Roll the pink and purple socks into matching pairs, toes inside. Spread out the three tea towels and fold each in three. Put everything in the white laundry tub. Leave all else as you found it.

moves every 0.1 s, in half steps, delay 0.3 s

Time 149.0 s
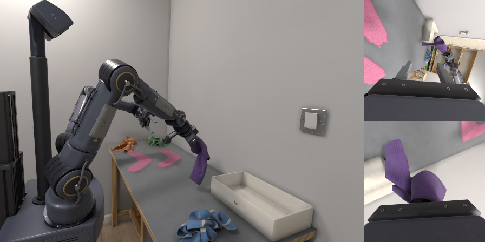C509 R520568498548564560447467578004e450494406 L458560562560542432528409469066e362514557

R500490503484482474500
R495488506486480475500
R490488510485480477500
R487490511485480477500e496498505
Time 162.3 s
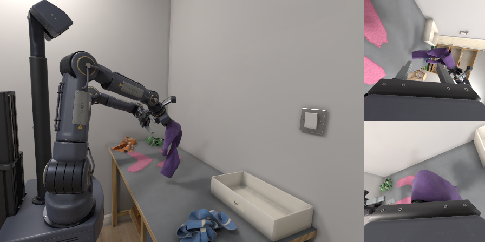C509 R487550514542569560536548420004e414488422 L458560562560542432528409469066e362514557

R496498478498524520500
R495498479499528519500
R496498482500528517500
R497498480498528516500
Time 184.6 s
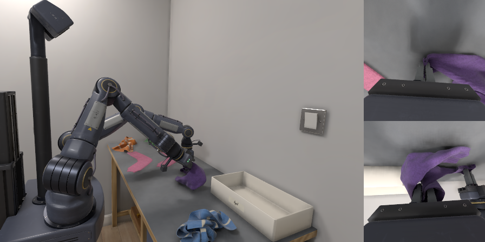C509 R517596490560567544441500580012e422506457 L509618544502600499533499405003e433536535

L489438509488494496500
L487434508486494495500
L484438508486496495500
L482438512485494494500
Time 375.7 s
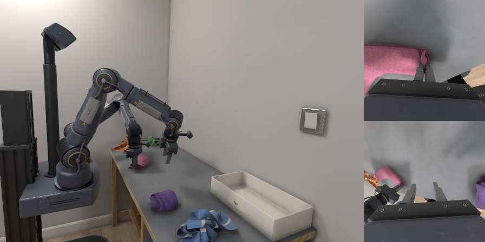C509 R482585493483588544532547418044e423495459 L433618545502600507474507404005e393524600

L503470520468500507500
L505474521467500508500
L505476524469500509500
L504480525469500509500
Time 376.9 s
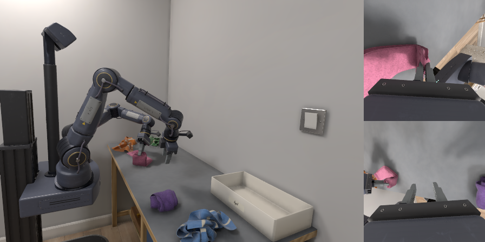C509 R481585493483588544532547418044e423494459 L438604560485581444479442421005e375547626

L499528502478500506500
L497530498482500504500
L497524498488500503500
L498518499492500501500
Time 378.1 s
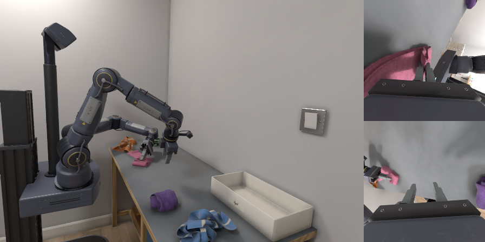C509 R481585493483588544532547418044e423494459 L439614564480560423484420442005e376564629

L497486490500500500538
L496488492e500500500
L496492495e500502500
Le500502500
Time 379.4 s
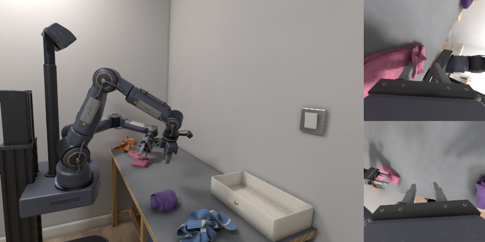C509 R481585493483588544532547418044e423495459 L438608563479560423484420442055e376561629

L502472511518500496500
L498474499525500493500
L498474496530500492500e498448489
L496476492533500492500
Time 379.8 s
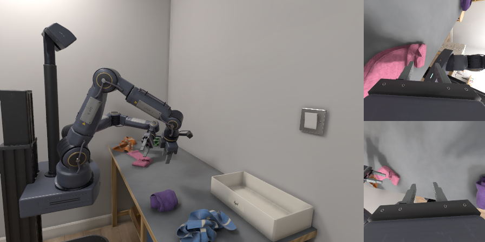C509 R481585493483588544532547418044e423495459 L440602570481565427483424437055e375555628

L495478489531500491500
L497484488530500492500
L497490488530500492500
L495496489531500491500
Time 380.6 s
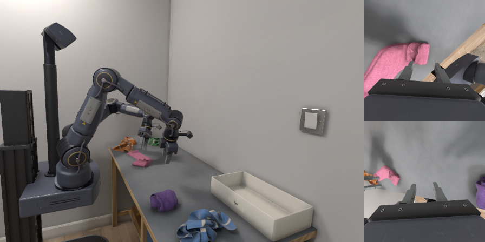C509 R481585493483588544532547418044e423494459 L439597566491593465476464410055e374531620

L495502484531500491500e513468468
L494502481531500491500e520472465
L493502483530500492500
L493502483530500492500
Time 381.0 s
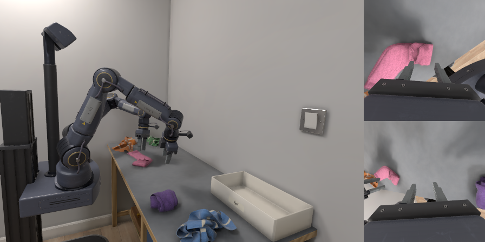C509 R481585493483588544532547418044e423494459 L438598562498600491474491404055e377523613

L493504483527500493500
L495504486519500494500
L497502490512500497500
L498500496
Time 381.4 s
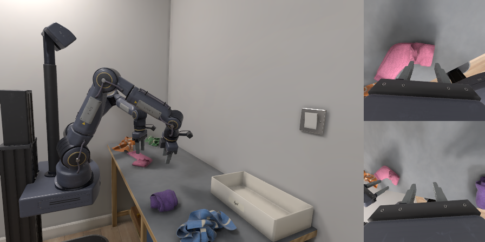C509 R481585493483588544532547418044e423494459 L437598559503599511474511404055e381517604

hold
L497498500500500500500
hold
L497502498503500500500
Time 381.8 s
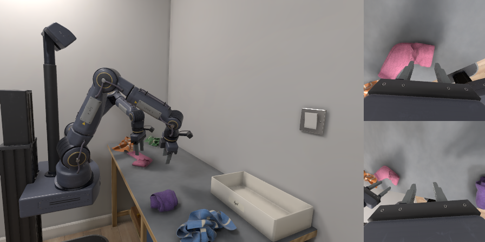C509 R481585493483588544532547418044e423494459 L437599558505599516474517405055e383516602

L497522488508504499500
L495542479515508496500
L495552484514506495500
L498552496510504497500e534524490
L501554508e528530503
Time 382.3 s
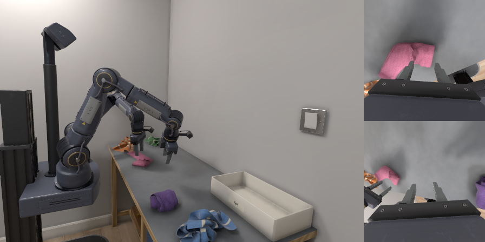C509 R481585493483588544532547418044e423494459 L437602556506598521473521406055e388516598

L502552514e521530508
L501532513
hold
hold
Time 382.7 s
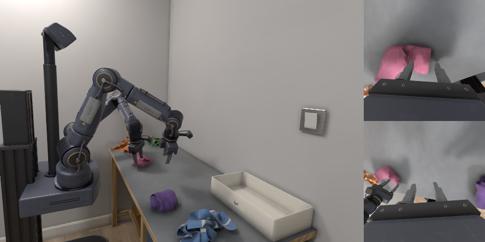C509 R482585493483588544532547418044e423494459 L437614556508596527471528408055e394522598

hold
L499500502501500498460
L501500506501500498460
L501502508500500500460
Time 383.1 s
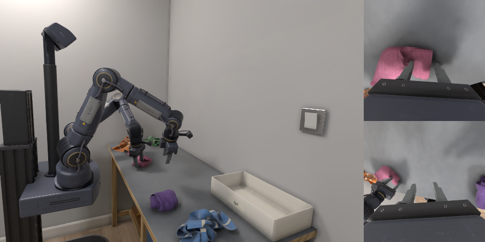C509 R481585493483588544532547418044e423494459 L437617557508596526471528408055e394523598

L501502508500500500460
L501502508500500500490
L500502507500500500490
L500502507500500500495
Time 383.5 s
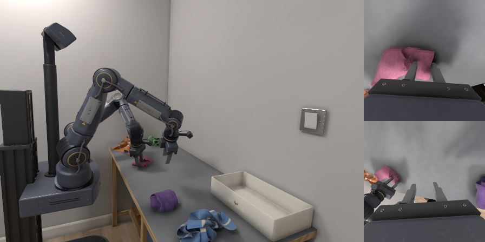C509 R481585493483588544532547418044e423494459 L438617558508596527471528409022e394523599

L501502506500500500495
L499500504500500500491
L497500500500500500495
hold
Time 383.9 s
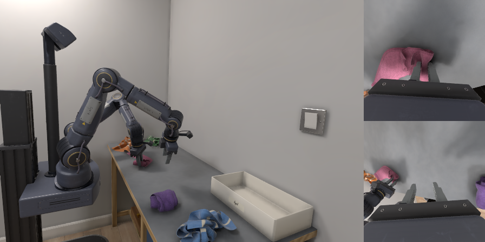C509 R481585493483588544532547418044e423494459 L438618560508596527471528409008e393523599

hold
hold
hold
hold
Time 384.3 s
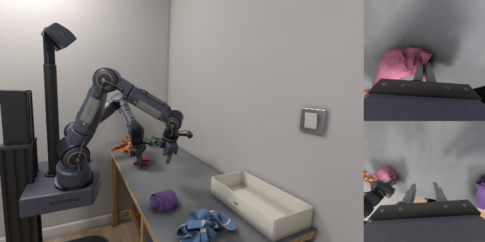C509 R481585493483588544532547418044e423494459 L438618560508596527471528409006e393523599

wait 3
L499494502494500501500
L499488502489498502500
L500482503482498504500
L499478504475498507500
L498474506470496508500
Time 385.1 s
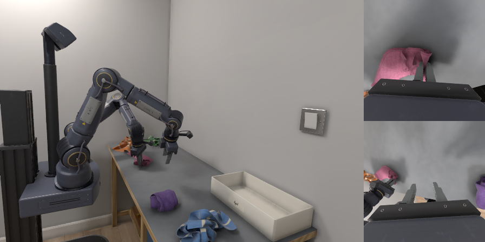C509 R482585493483588544532547418044e423494459 L438617560507597523471524407006e392523601

L498476506470496508500
L501480506470494508500
L499484504468494507500
L499486504468494507500e475534541
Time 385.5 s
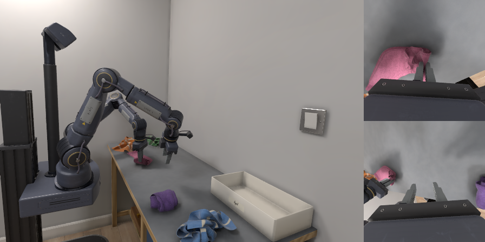C509 R481585493483588544532547418044e423494459 L438612561501600503472504404006e384524609

L499486504468494507500
L500488503468494507500
L499488504468494507500
L499490504468494507500
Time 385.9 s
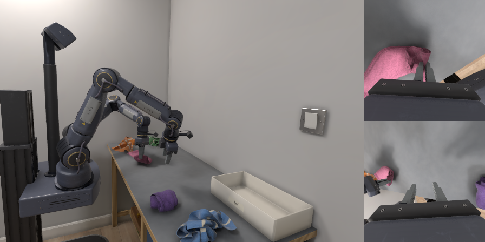C509 R481585493483588544532547418044e423494459 L439609562496598480477479405006e378530617

L499490504468494507500
L499492504468494507500
L500492507468494507500
L499494509468492507500
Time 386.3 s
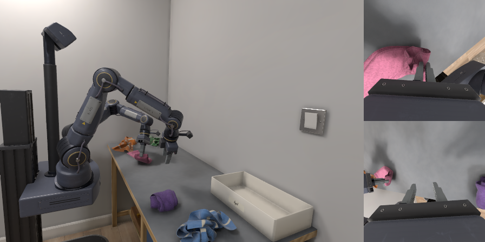C509 R481585493483588544532547418044e423494459 L439607563493590457483457412006e374538623

L500498510469490505500
L500504510470490503500e481558523
L501510513469488502500
L501512516469488502500
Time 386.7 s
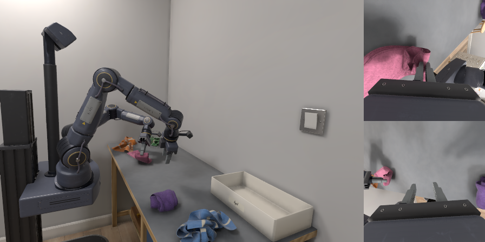C509 R481585493483588544532547418044e423494459 L439606565493577437491436424005e371547628

L502512521472488502500
L503514527482486502500
L505514534494484501500
L504514535500484500500
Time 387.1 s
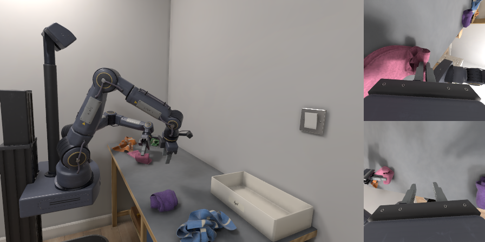C509 R481585493483588544532547418044e423495459 L440608569498561421498421439005e366560633

L504514532500488500500
L502512524500492500500
L502510514
L501504506500498500500
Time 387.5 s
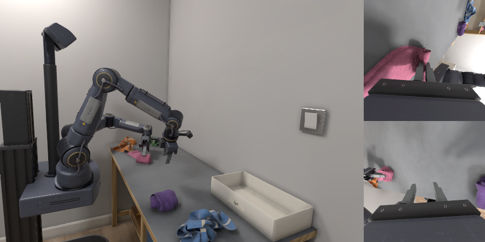C509 R481585493483588544532547418044e423495459 L441612577507558419505419442005e361562634

hold
hold
hold
hold
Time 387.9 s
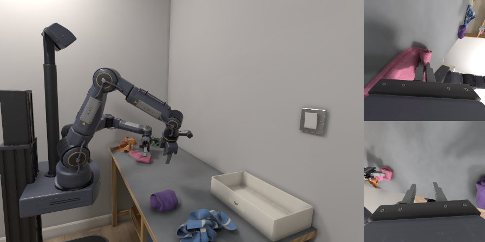C509 R481585493483588544532547418044e423495459 L441613579508558419506419442005e360563634

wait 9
L498504506500498500500
L497508515500496500500
L496506512
hold
hold
hold
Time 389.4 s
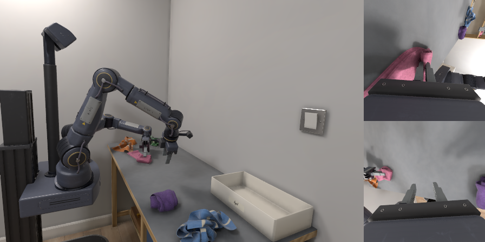C509 R481585493483588544532547418044e423495459 L441614581509559419506419442005e359564635

L499490492502500501540
L501482486502500501540
L501480486500500500540
L501484488498500499540
L500484490500500500539e500502500
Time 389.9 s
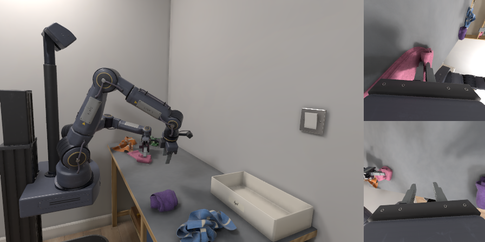C509 R481585493483588544532547418044e423495459 L441613580509559420507419441005e360562635

L500486490
hold
hold
hold
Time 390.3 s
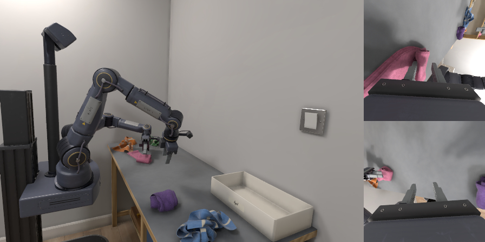C509 R481585493483588544532547418044e423495459 L441609577509559420507419441045e360561634

hold
hold
hold
hold
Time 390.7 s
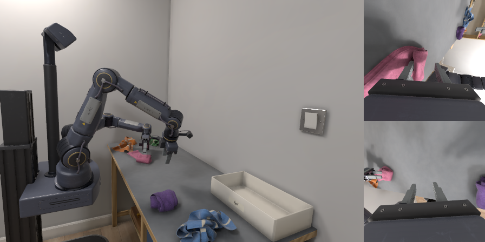C509 R481585493483588544532547418044e423495459 L442609577509559420507419441055e360561634

L497492510
L495486524
L493480537
L494474543
L495472531510500500500
L498472513520500502500
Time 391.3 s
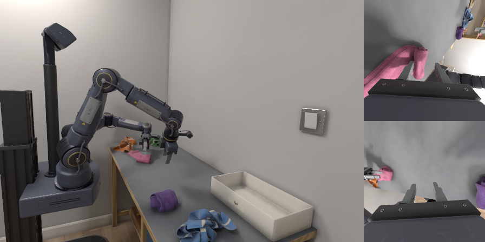C509 R481585493483588544532547418044e423495459 L441607582509559420507419441055e358560635

L500472497528500503500
L500474493532500503500
L500476490532500503500
L500478490532498503500
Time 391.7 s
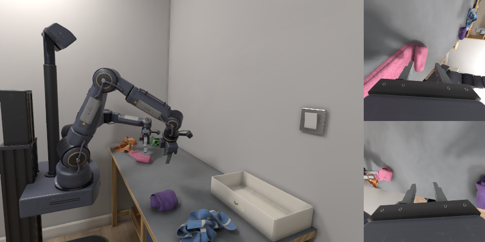C509 R481585493483588544532547418044e423495459 L441601586508569428508428432055e358550633

L498484489532498503500e512446477
L499488487535500503500e516452475
L499496487533502502500e520456472
L499500487533504502500
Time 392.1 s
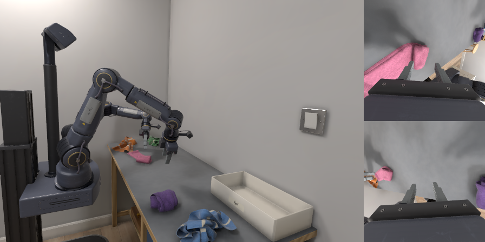C509 R481585493483588544532547418044e423494459 L441597584507585447510447416055e360537628

L498502489532504503500
L498502486532504503500
L499502484533506502500
L499502484533506502500
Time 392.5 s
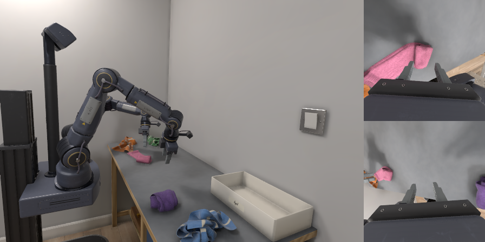C509 R481585493483588544532547418044e423495459 L441597582504595470509470405055e365527621

L497502483530504502500
L497502480530504502500
L498504482530504502500
L498504482529504501500e537490470
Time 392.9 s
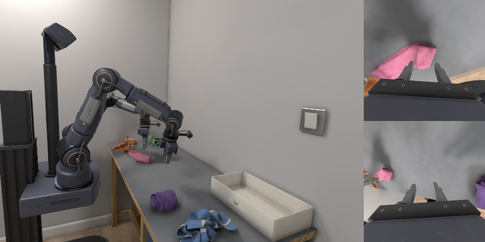C509 R481585493483588544532547418044e423495459 L441598578501600494506494400055e371520614

L498502486522502501500
L499502492513502502500
L498500496
hold
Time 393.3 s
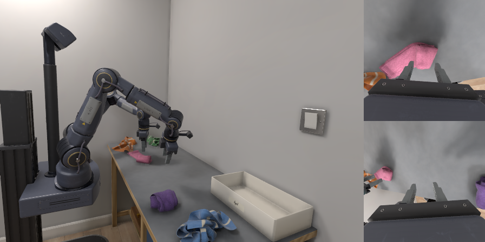C509 R482585493483588544532547418044e423495459 L441598575500599514503514401055e378517607

hold
L498500499501500498500
hold
hold
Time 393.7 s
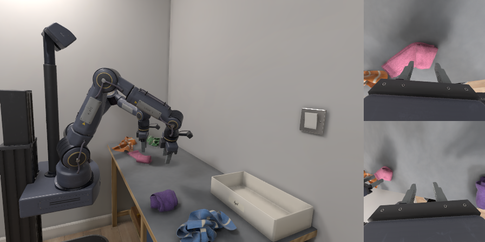C509 R481585493483588544532547418044e423495459 L441599574499599517502517401055e379517606

L495508489503508500500
L494518478507516500500
L493528475512522501500
L495538479513524499500
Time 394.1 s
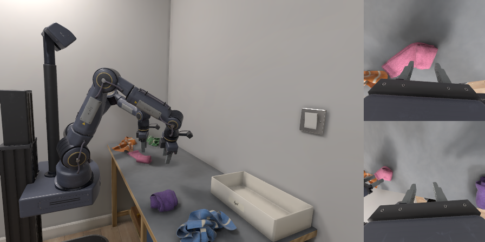C509 R481585493483588544532547418044e423495459 L441599573501598518500518402055e380517605

L497548490510518500500
L499552502506510499500e524526505
L500548510e519528511
L501540513
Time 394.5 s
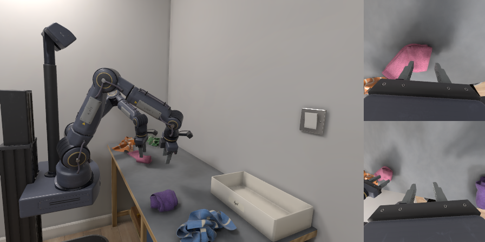C509 R481585493483588544532547418044e423495459 L440608569504596526485526405055e386519603

L499524509
hold
L499498502
hold
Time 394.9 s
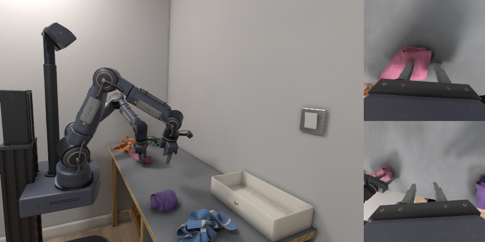C509 R482585493483588544532547418044e423494459 L440617571504596527483527405055e389524604

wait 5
L499500504500500500460
L500502507500500500460
L499502509500500500460
L499502509500500500460
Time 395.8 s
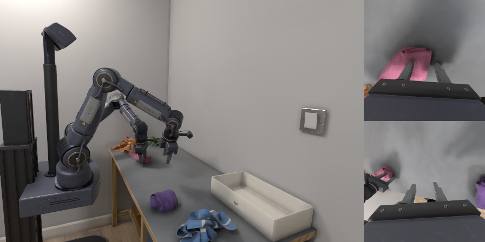C509 R481585493483588544532547418044e423494459 L440617572504596527484527405055e389524605

L499502509498500499461
L500504507
L498504506
L498506506
